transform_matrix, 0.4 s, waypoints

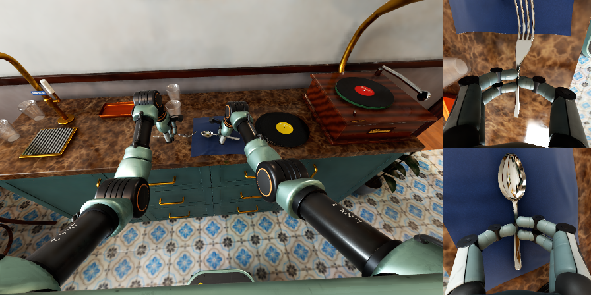R 716 -23 920, 34 23 -91, 94 -19 30, 1, tips 0 -10 129, 12 8 131, -12 8 130. L 687 194 967, 24 -12 -96, -97 -1 -24, 0, tips 0 10 129, 12 -7 131, -12 -7 131. Base. Camera 132 -2 1559, 62 -2 -78, -4 -100 0
right matrix: 0.104 0.936 0.338 0.716 0.955 -0.189 0.230 -0.023 0.278 0.298 -0.913 0.920; gripper: 0.001; thumb: 0.000 -0.010 0.129; index: 0.012 0.008 0.131; middle: -0.012 0.008 0.130
left matrix: -0.017 -0.970 0.241 0.687 -0.993 -0.011 -0.115 0.194 0.115 -0.241 -0.964 0.967; gripper: 0.000; thumb: 0.000 0.010 0.129; index: 0.012 -0.007 0.131; middle: -0.012 -0.007 0.131
base: 0.000 0.000 0.000

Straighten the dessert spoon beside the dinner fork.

right matrix: -0.074 0.934 0.349 0.724 0.965 -0.022 0.262 -0.026 0.253 0.356 -0.900 0.915; gripper: 0.000; thumb: 0.000 -0.008 0.127; index: 0.012 0.004 0.128; middle: -0.012 0.005 0.129
left matrix: -0.025 -0.969 0.245 0.686 -0.993 -0.005 -0.121 0.194 0.118 -0.247 -0.962 0.968; thumb: 0.000 0.005 0.128; index: 0.012 0.002 0.124; middle: -0.012 0.003 0.123
